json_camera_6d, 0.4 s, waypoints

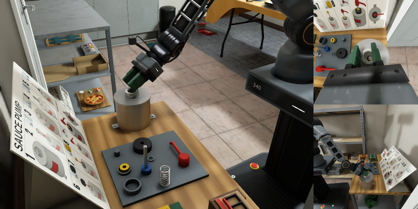R -85 -71 895, -71 71 -6, -51 -45 73, 28. Camera 577, -2 -84 -54
{"arm": {"position": [-0.085, -0.071, 0.895], "rotation": [-0.488, -0.544, -0.682, -0.512, -0.454, 0.729], "gripper": 0.028}}

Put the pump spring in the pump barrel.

{"arm": {"position": [-0.066, -0.056, 0.837], "rotation": [-0.464, -0.525, -0.713, -0.579, -0.430, 0.693], "gripper": 0.042}}
